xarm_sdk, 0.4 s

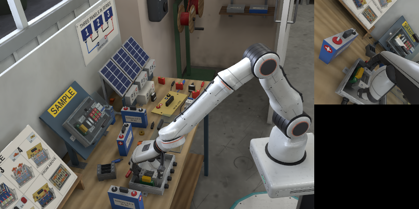R 668 38 49, -8 -15 -99, 93 -37 -2, 73, tips 21 17 177, 34 111 178, 9 112 177, -14 61 79, -31 60 72. Base. Camera 589 1006 1102, 1 -81 -58, -99 5 -9
arm.set_servo_cartesian([667.7, 37.7, 48.7, -178.8, 9.5, 68.2])
arm.set_gripper_position(454)
arm.move_thumb(20.6, 17.3, 176.5)
arm.move_index(33.6, 111.2, 177.8)
arm.move_middle(8.8, 111.7, 177.4)
arm.move_ring(-14.0, 61.5, 79.1)
arm.move_little(-31.1, 59.7, 72.4)
base.move(0.0, 0.0, 0.0)

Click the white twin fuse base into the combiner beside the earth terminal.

arm.set_servo_cartesian([667.2, 37.7, 50.9, -178.8, 9.3, 68.0])
arm.set_gripper_position(467)
arm.move_thumb(20.6, 16.4, 176.5)
arm.move_index(33.8, 112.8, 177.9)
arm.move_middle(9.0, 113.2, 177.6)
arm.move_ring(-14.1, 61.9, 78.7)
arm.move_little(-30.6, 59.7, 72.5)
base.move(-0.1, -0.1, 0.0)
